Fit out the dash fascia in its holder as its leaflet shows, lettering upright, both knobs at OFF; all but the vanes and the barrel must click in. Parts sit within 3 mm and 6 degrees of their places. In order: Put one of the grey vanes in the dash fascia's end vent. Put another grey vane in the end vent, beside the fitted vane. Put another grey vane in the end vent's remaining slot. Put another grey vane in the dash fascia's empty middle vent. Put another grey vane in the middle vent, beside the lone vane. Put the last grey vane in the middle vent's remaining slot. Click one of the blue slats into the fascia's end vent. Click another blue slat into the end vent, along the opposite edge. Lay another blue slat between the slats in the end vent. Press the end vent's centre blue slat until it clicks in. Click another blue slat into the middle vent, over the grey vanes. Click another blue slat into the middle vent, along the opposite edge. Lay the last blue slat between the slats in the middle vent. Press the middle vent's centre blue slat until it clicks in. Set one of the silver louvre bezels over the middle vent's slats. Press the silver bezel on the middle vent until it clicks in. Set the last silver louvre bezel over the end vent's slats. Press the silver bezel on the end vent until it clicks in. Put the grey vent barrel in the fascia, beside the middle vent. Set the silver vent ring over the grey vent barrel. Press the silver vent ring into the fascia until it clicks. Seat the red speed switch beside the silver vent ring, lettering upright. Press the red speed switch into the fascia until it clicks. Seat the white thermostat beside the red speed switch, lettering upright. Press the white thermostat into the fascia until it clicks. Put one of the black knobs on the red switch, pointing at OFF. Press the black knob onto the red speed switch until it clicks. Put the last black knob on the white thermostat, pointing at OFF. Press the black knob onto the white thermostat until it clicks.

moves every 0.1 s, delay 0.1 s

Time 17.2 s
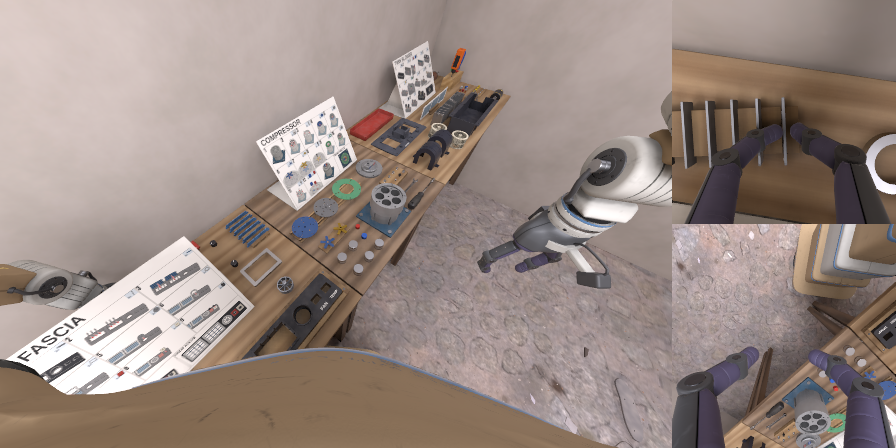C555 R580600295500600500400500499050t500466646i500533647e625520271 L339676300472595515547500588006t500515647i500492647e366559267

Lt500491497i500508496
Lt500486494i500516492
Lt500482492i500521488
L501498499t500483492
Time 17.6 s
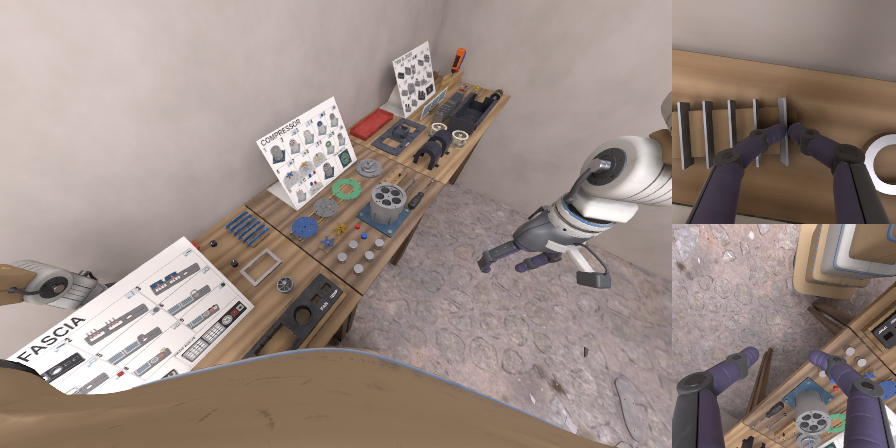C555 R580600294500600500400500499050t500466646i500533647e625520271 L339677300472595515548500588001t500512646i500494645e366559266

L501490499
L502480498t500486493i500517491
L509469494498500496500t500491496i500510495
L519465490495500491500t500495498i500505498
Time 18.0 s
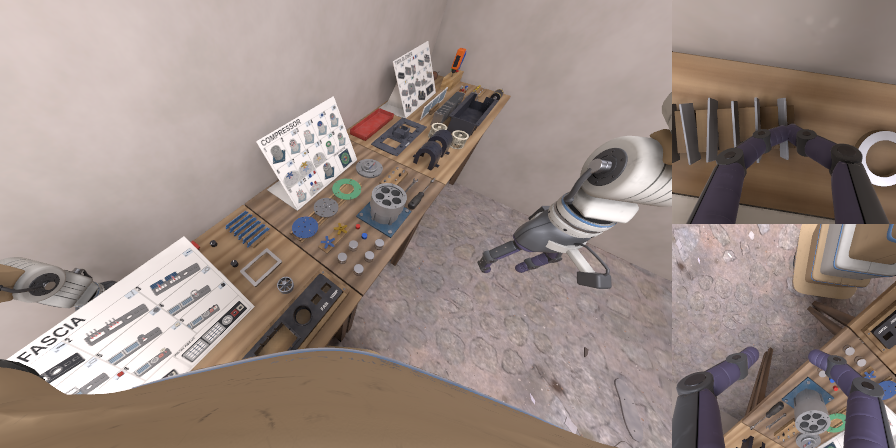C555 R580600294500600500400500499050t500466646i500533647e626520271 L340672299473595515548500588000t500508645i500499643e365556264

L533472486492499484500t500494498i500506498
L544482488490498480500t500498501i500499503
L549490505491496483500t500497501
L549493526494494490500t500496500
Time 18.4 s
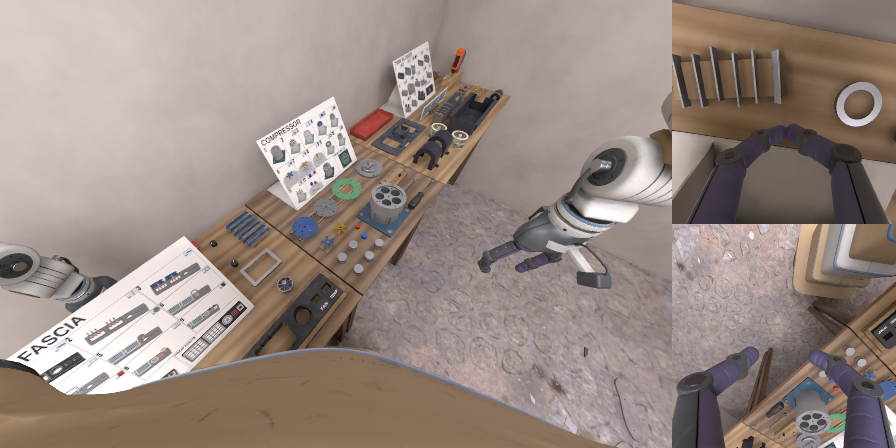C555 R580600295500600500400500499050t500466646i500533647e626520271 L354662295494600504546499589000t500510646i500496646e361548259

L546495540497493495500t500495498i500505498
L540496541499493498500i500506497
L524497525t500495498
hold
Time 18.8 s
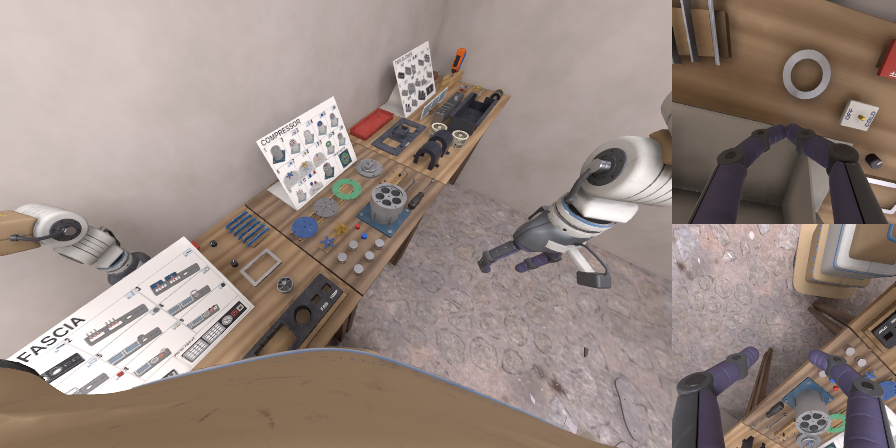C555 R580600294500600500400500499050t500466646i500533647e625520270 L372661310500600500538500593000t500509647i500496646e366550270

hold
L500499498500500500500t500496498i500505498
hold
hold
